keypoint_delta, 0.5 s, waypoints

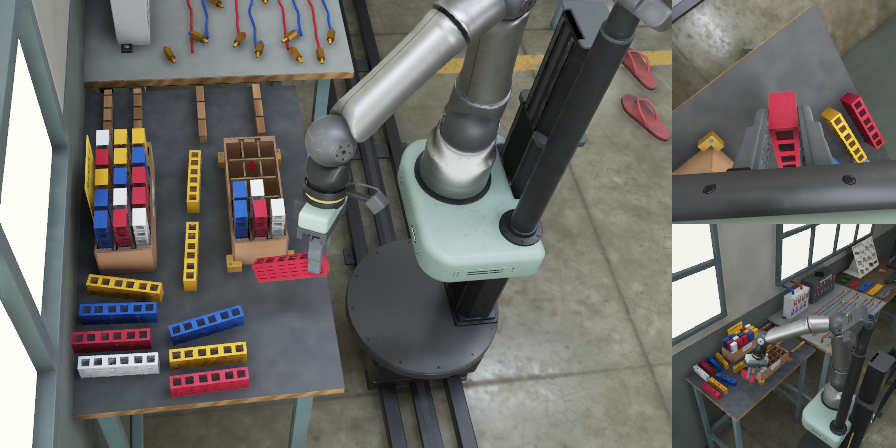R 73 1105 705, -2 94 -34, -34 -33 -88, 22. Base. Camera 2093, 8 81 57, 100 -9 0

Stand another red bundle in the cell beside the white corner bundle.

R449438610554460422529464451 B500500500
